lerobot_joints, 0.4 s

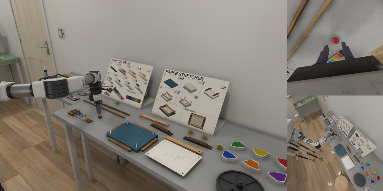R joints 43 96 -101 97 -85 78 64, 765 42 54, -1 1 -100, -19 -98 -1, 42. Torso joints 637. Base. Camera 428 -1149 680, 44 80 -41, 87 -50 -3
{"j1.pos": 43.1, "j2.pos": 95.9, "j3.pos": -101.0, "j4.pos": 97.1, "j5.pos": -84.8, "j6.pos": 78.3, "j7.pos": 63.7, "grip.pos": 38, "t1.pos": 636.8, "forward.pos": 0.0, "left.pos": 0.0, "turn_left.pos": 0.0}

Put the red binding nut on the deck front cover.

{"j1.pos": 43.2, "j2.pos": 95.3, "j3.pos": -101.7, "j4.pos": 96.5, "j5.pos": -85.6, "j6.pos": 77.6, "j7.pos": 62.9, "grip.pos": 38, "t1.pos": 636.8, "forward.pos": 0.0, "left.pos": 0.0, "turn_left.pos": 0.0}
